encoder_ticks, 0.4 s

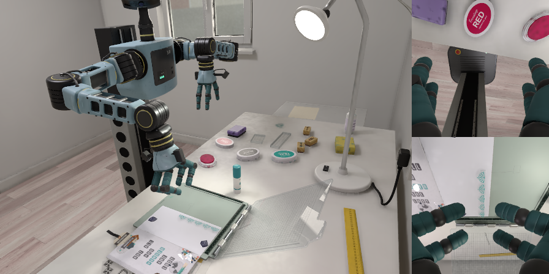R joints 106 96 -114 94 -96 67 101, 434 -563 98, 27 -6 -96, 20 98 -1, 29, tips 19 -23 109, 19 23 109, -19 22 109, -19 -22 109. L joints 86 5 -78 102 -91 102 7, 341 -69 194, 0 0 -100, 0 -100 0, 112, tips 19 66 131, 19 -66 131, -19 -66 131, -19 66 131. Torso joints 624. Camera 740 -1108 535, -34 84 -41, 94 35 -6
3258,3138,755,3116,959,2807,3196,29,19,-23,109,19,23,109,-19,22,109,-19,-22,109,3031,2102,1161,3206,1011,3212,2124,112,19,66,131,19,-66,131,-19,-66,131,-19,66,131,624

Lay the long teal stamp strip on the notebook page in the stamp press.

3267,3155,783,3134,957,2848,3194,29,19,-23,109,19,23,110,-19,23,109,-19,-23,109,3031,2102,1161,3206,1011,3212,2124,112,19,66,131,19,-66,131,-19,-66,131,-19,66,131,624
